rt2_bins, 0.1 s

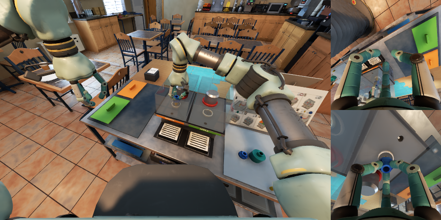R 563 -60 244, 0 0 -100, 28 96 0, 19, tips 0 -16 146, 15 9 146, -15 10 146. L 408 254 364, 1 0 -100, 37 93 0, 30, tips 0 23 147, 20 -11 147, -20 -12 147. Base. Camera 107 1 615, 69 0 -72, 0 -100 0

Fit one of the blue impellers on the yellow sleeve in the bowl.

0 128 128 126 128 128 128 248 128 128 128 128 128 128 128 128 128 128 128 128 128 128 128 201 128 128 128 128 128 128 128 128 128 128 128 128
